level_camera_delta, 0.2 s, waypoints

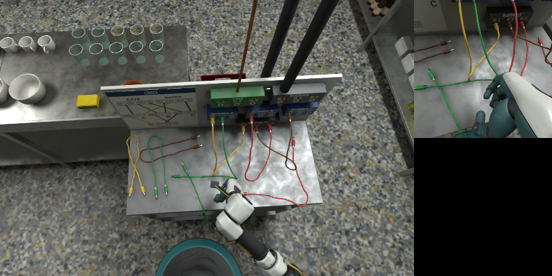R 42 1015 159, -48 87 -8, 48 34 81, 13, tips 17 27 107, 17 67 108, 6 43 74, -10 40 66, -21 39 60. Base. Camera 2003, -1 93 36, 100 1 0

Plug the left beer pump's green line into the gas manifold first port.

R500500500500500500499t499500500i500501500m500500500r500500500l501500500 B536548471
